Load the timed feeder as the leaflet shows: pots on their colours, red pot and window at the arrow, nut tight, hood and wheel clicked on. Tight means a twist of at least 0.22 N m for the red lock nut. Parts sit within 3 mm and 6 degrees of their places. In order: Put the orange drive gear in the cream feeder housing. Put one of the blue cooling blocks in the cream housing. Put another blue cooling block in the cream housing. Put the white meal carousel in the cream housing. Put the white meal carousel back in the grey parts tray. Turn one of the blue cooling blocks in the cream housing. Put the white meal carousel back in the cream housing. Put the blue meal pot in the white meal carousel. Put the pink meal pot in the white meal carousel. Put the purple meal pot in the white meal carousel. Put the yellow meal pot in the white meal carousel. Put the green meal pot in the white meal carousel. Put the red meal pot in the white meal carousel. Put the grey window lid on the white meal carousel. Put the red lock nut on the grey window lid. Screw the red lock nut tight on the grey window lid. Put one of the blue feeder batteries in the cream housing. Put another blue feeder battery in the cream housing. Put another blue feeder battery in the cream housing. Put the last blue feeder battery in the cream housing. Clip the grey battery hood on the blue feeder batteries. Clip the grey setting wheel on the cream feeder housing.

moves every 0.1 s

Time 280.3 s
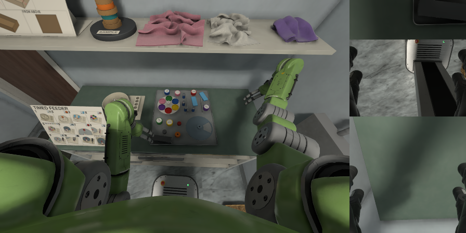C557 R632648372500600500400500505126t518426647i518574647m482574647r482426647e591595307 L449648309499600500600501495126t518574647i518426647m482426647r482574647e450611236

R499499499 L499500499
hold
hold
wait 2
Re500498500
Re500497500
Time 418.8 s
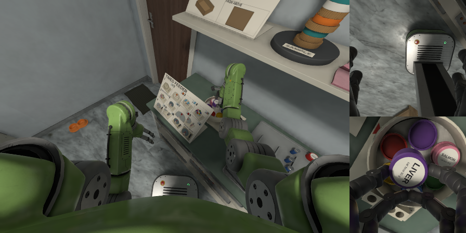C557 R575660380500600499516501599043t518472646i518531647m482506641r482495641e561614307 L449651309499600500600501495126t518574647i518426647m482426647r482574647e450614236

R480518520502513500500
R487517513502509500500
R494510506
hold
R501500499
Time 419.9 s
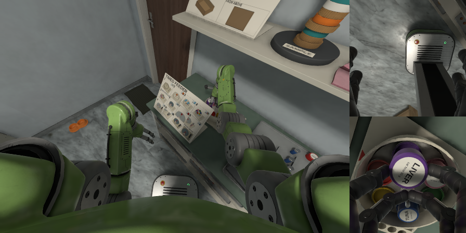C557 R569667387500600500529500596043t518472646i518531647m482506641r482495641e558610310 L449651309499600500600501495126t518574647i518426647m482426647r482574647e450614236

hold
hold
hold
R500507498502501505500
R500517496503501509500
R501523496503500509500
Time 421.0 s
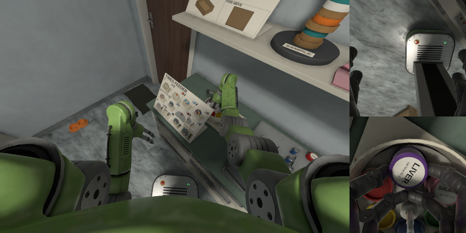C557 R569678386488599504530500595043t518472646i518531647m482506641r482495641e561614307 L449651309499600500600501495126t518574647i518426647m482426647r482574647e450614236

R501500499499500497500
R499500499498500494500
R497500500497500491500
R496501500497500490500
R497499500
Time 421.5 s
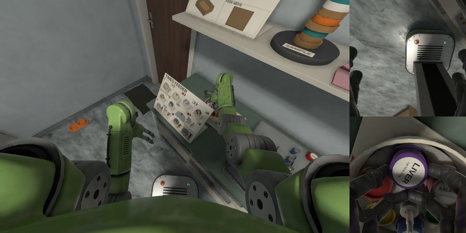C557 R569679386498600501530500595043t518472646i518531647m482506641r482495641e558612309 L449651309499600500600501495126t518574647i518426647m482426647r482574647e450614236

hold
hold
R500499498
Rt500504499i500485497
Rt500483500i500511501
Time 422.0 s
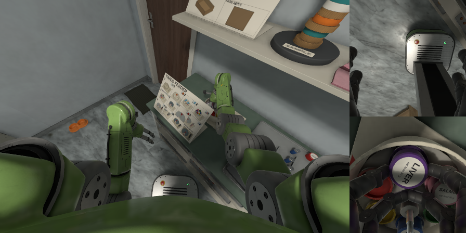C557 R568679386500600500530500595044t518471647i518531647m482506641r482495641e558612309 L449651309499600500600501495126t518574647i518426647m482426647r482574647e450614236

Rt500482500i500512501r500514492
Rt500482499i500513501
Rt500495499i500507499
Rt500504500i500501499
Rt500507501i500498499
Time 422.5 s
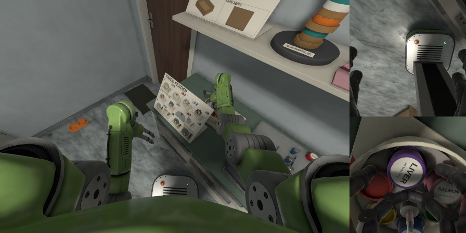C557 R568679386500600500530500595073t518454646i518543647m482506641r482495641e558612309 L449651309499600500600501495126t518574647i518426647m482426647r482574647e450614236

hold
Rt500502500
hold
hold
R500490499
R500479498
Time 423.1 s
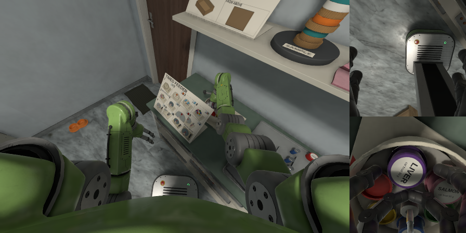C557 R568678386500600500530500595067t518459647i518541647m482506641r482495641e558612309 L449651309499600500600501495126t518574647i518426647m482426647r482574647e450614236

R503468494500498499500
R506465487499495499500
R514474472499489500500
R522487459499484500500
R527499450499482500500
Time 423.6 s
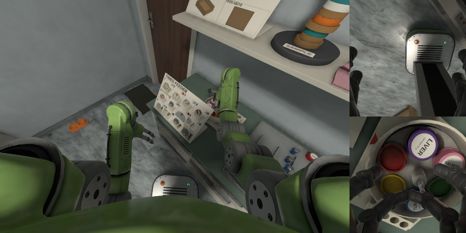C557 R574665376501600501516499599067t518459647i518541647m482506641r482495641e560620301 L450651309500600500600500495126t518574647i518426647m482426647r482574647e450614236

R528504449499481500500
R528507449499481500500
R527508450498482500500
R527508449498483500500
R527508449499483500500
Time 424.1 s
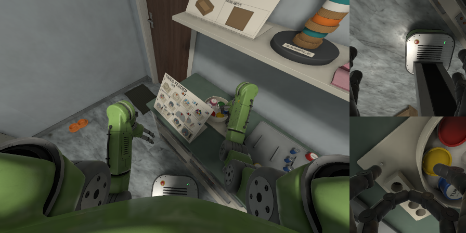C557 R588667351500600501484499599067t518459647i518541647m482506641r482495641e563632282 L449651309499600500600501495126t518574647i518426647m482426647r482574647e450614236

R527508449499484500500
R527508449498485500500
R528507449498486500500
R527507449499486500500
R527508449499487499500
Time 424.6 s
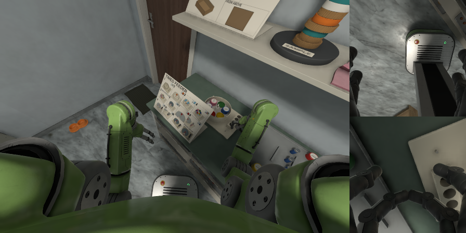C557 R602671326500600501459499591067t518459647i518541647m482506641r482495641e563636265 L449651309499600500600501495126t518574647i518426647m482426647r482574647e450614237

R527508450499488499500
R528508450499489499500
R527508449499489500500
R527507449499490500500
R526507450499491500500
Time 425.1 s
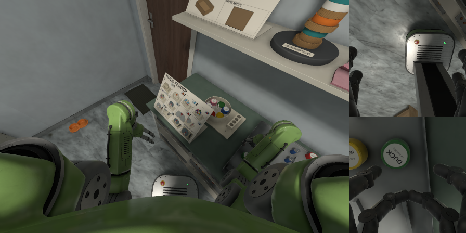C557 R616675301499600501442499581067t518459647i518541647m482506641r482495641e561638253 L449651309499600500600501495126t518574647i518426647m482426647r482574647e450614237

R525507454499492499500
R522507459499493499500
R516507468499494499500
R511508477499496499500
R506505487499498499500
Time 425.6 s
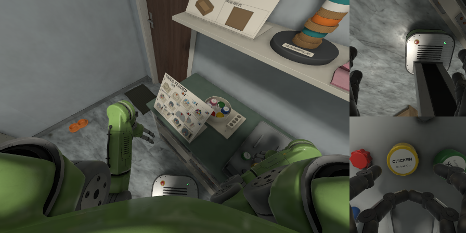C557 R626679282500600501433499574067t518459647i518541647m482506641r482495641e560638249 L449651309499600500600501495126t518574647i518426647m482426647r482574647e450614237

hold
R500500499
hold
R499501500
R499505500
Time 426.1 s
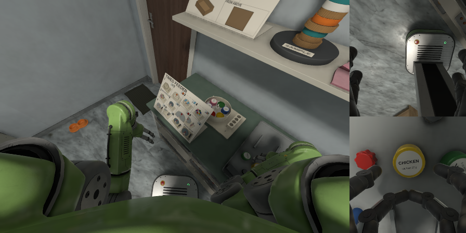C557 R627680281500600500432500574067t518459647i518541647m482506641r482495641e560639248 L449651309499600500600501495126t518574647i518426647m482426647r482574647e450614237

R498511501
R498514501
R499514501
R499511500
R499507499
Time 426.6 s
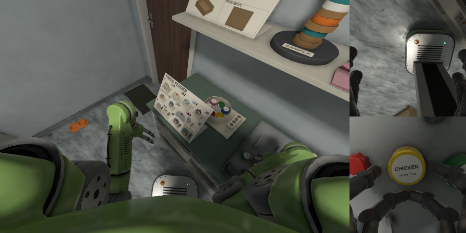C557 R626686282500600500432500574067t518459647i518541647m482506641r482495641e559640248 L449651309499600500600501495126t518574647i518426647m482426647r482574647e450614237

R500503499500500500500
hold
hold
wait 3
R498499500
hold
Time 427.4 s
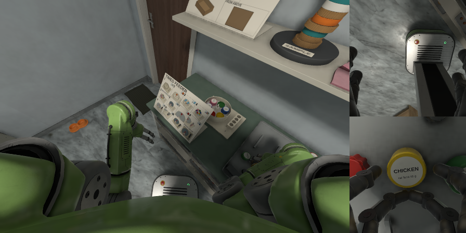C557 R626687282500600500432500574067t518459647i518541647m482506641r482495641e559641248 L449651309499600500600501495126t518574647i518426647m482426647r482574647e450614237

hold
hold
R499501499t500506500i500494500m500507506r500492506
Rt500511500i500489500m500508506r500491506
Rt500512500i500488500
Rt500512500i500488500
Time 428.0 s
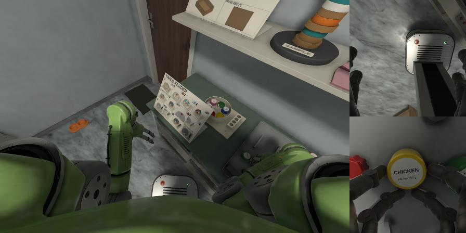C557 R626687282500600500432500574048t518469647i518533647m482513646r482488646e559641248 L449651309499600500600501495126t518574647i518426647m482426647r482574647e450614237

Rt500509500i500495500m500501500
Rt500508497i500487496m500488495r500512495
R500499500t500515494i500473491m500476488r500524488
R499492502500499500500t500522491i500463485m500471483r500530482
R497483505500497500500i500466487m500476486r500524486
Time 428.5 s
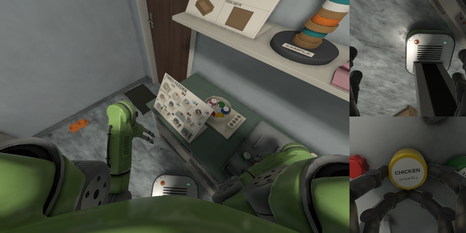C557 R626686282500600500432500573044t518471646i518530646m482505643r482495643e559640248 L449651309499600500600501495126t518574647i518426647m482426647r482574647e450614237

R493476512500494500500t500524492i500466487r500524486
R489473520500491500500
R484476532500486500500
R479482542500482500500
R476488548500479501500
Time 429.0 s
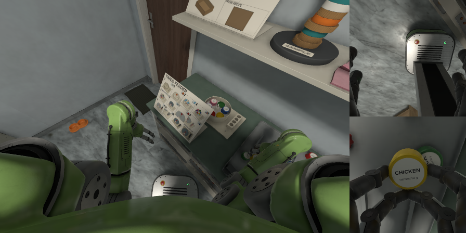C557 R620675295500600499419501558043t518471646i518530646m482505643r482495643e561637252 L449651309499600500600501495126t518574647i518426647m482426647r482574647e450614237

R476490550500479501500
R476492550501480500500
R475492550501480500500
R475492550501481501500
R475491550501482501500
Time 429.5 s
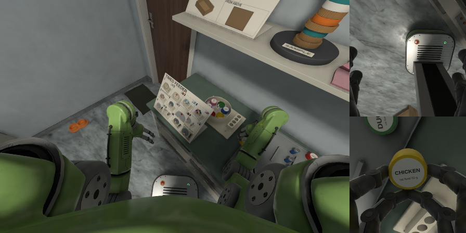C557 R607671321500600499403500526043t518471646i518530646m482505643r482495643e564633263 L449651309499600500600501495126t518574647i518426647m482426647r482574647e450614237

R475491550501483500500
R475492550501483500500
R475492550501484500500
R476492550501485500500
R476491550501485500500
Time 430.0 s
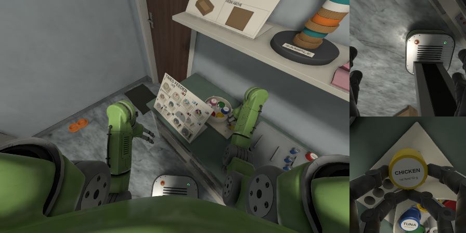C557 R594667347501600499400500497043t518471646i518530646m482505643r482495643e565627280 L449651309499600500600501495126t518574647i518426647m482426647r482574647e450614237

R476492549501486501500
R478495545502488501500
R481498540502490500500
R485501531502493500500
R489503522501495500500
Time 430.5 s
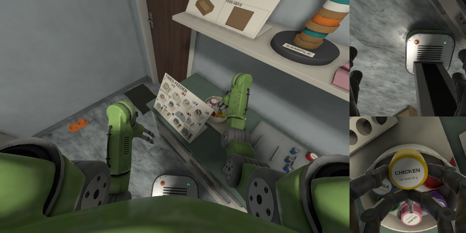C557 R584666369500600499403500477043t518471646i518530646m482505643r482495643e564619296 L449651309499600500600501495126t518574647i518426647m482426647r482574647e450614236

R494503511
hold
hold
hold
R500499499501500500500
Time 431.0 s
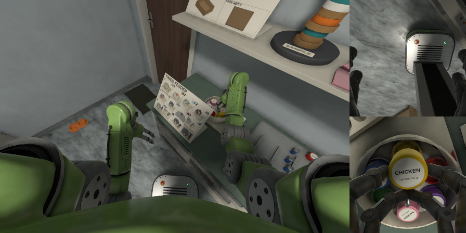C557 R582667372500600500403500474043t518471646i518530646m482505643r482495643e563618299 L449651309499600500600501495126t518574647i518426647m482426647r482574647e450614236

R500500499502500500500
R502508498506500501500
R503515496510500502500
R502520495511500503500
R501518496509500502500
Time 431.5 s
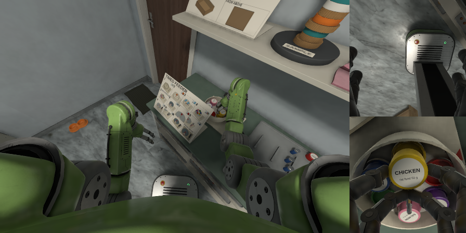C557 R583672372497599511403500474043t518471646i518530646m482505643r482495643e563625292 L449651309499600500600501495126t518574647i518426647m482426647r482574647e450614236

R500514497505500501500
R500509499
R500504499
R500501498
R500501498497500499500
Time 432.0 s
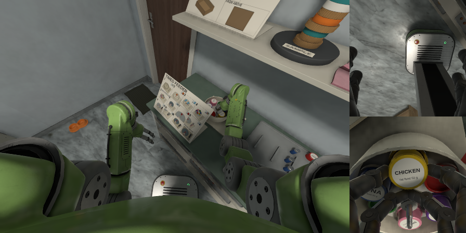C557 R583677371496599515403500474043t518471646i518530646m482505643r482495643e563628289 L449651309499600500600501495126t518574647i518426647m482426647r482574647e450614236

R500502499494500498500
R499502501491500498500
R498504502490500498500
R497502502493503498500
R497500500498506499500
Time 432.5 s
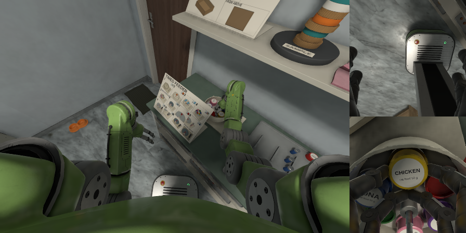C557 R583679372500600502403500476043t518471646i518530646m482505643r482495643e563622296 L449651309499600500600501495126t518574647i518426647m482426647r482574647e450614236

R498499498500505500500
hold
hold
hold
Rt500501499i500489497
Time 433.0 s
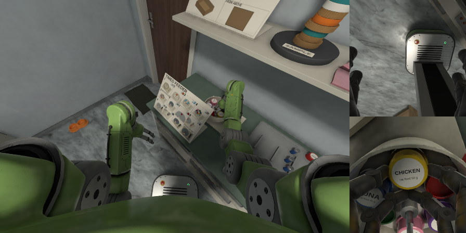C557 R582679371500600502402500480043t518471646i518530646m482505643r482495643e563622296 L449651309499600500600501495126t518574647i518426647m482426647r482574647e450614236

Rt500483500i500511501
Rt500482500i500512501
Rt500481499i500513501
Rt500497500i500508500
Rt500505500i500502499m500476486
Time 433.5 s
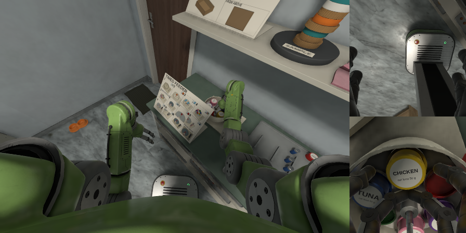C557 R582679371500600502402500480076t518451646i518542647m482505643r482495643e563622296 L449651309499600500600501495126t518574647i518426647m482426647r482574647e450614236

Rt500508501i500499500
Ri500498500
hold
hold
hold
R499490499
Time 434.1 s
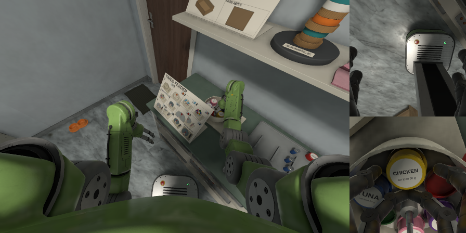C557 R582679371500600502402500480067t518459647i518542647m482505643r482495643e563622296 L449651309499600500600501495126t518574647i518426647m482426647r482574647e450614236

R500481496500499500500
R505476486499495499500
R510479472497491499500
R514487459495487499500
R516497451494484499500
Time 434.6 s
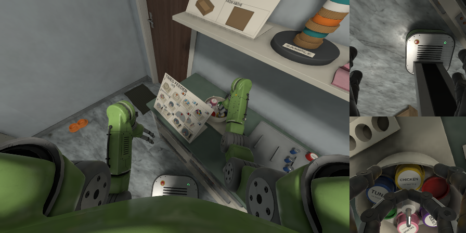C557 R586670362501600499405501469067t518459647i518541647m482505643r482495643e563624290 L449651309499600500600501495126t518574647i518426647m482426647r482574647e450614236

R518504447494484498500
R518507447494484497500
R518509447493485497500
R518509447493485497500
R518509447494486497500
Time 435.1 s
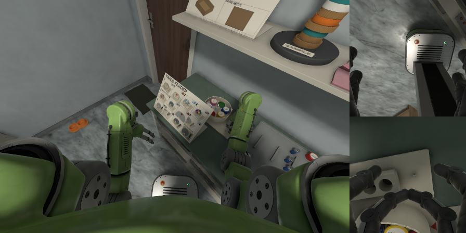C557 R595673335507599491417501444067t518459647i518541647m482505643r482495643e561629272 L449651309499600500600501495126t518574647i518426647m482426647r482574647e450614237

R517509446494487496500
R517509446494489496500
R517509448494490496500
R516509452495491496500
R515509457496492496500
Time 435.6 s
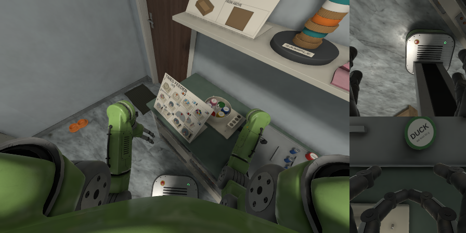C557 R605677309515598485430500429067t518459647i518541647m482505643r482495643e556633254 L449651309499600500600501495126t518574647i518426647m482426647r482574647e450614237

R511509466497495497500
R507509476497497498500
R504506487
hold
R500500499
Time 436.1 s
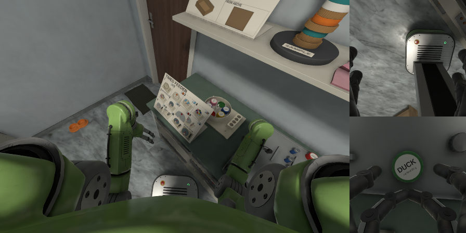C557 R609681299519597483434500425067t518459647i518541647m482505643r482495643e552635248 L449651309499600500600501495126t518574647i518426647m482426647r482574647e450614237

hold
R499500499
R500505499
R500511499
R500514499
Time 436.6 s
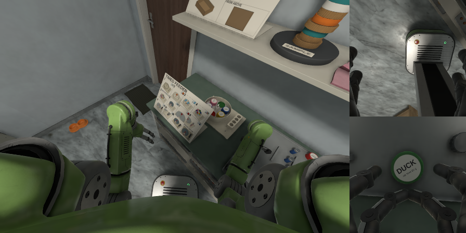C557 R609683299519597483434500425067t518459647i518541647m482505643r482495643e552635248 L450651309499600500600501495126t518574647i518426647m482426647r482574647e450614237

R500514499
R500511499
R500507499
R500503500
hold
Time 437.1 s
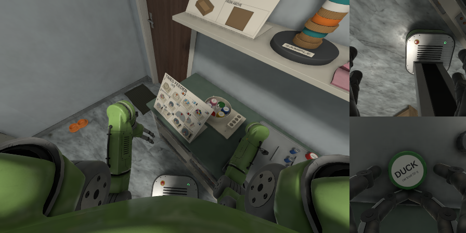C557 R609688299519597483433500425067t518459647i518541647m482505643r482495643e552637247 L449651309499600500600501495126t518574647i518426647m482426647r482574647e450614237

hold
hold
Rt500506500i500494500m500508503r500491503
R500500499t500511500i500489500m500509503
Rt500512500i500488500r500491503
Rt500512500i500488500
